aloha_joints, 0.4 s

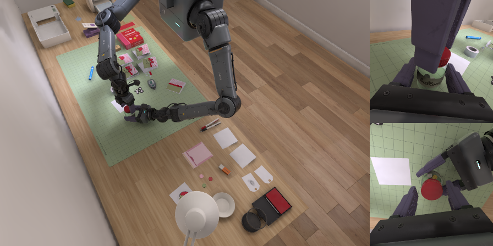R joints 69 -8 -88 63 -85 -21 140, 436 102 92, 0 0 -100, -35 94 0, 62. L joints 7 46 -61 98 14 8 -146, 439 102 41, 69 -69 -24, -71 -71 0, 64. Torso joints 515. Base. Camera 579 879 1066, -30 -46 -84, -84 54 1
[0.116, 0.801, -1.068, 1.706, 0.237, 0.146, -2.552, 0.68, 1.199, -0.144, -1.533, 1.107, -1.480, -0.366, 2.439, 0.66, 0.515, 0.000, 0.000, 0.000]

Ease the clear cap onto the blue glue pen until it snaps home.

[0.106, 0.824, -1.064, 1.740, 0.242, 0.134, -2.548, 0.81, 1.238, -0.141, -1.566, 1.133, -1.472, -0.317, 2.497, 0.66, 0.515, 0.000, 0.000, 0.000]
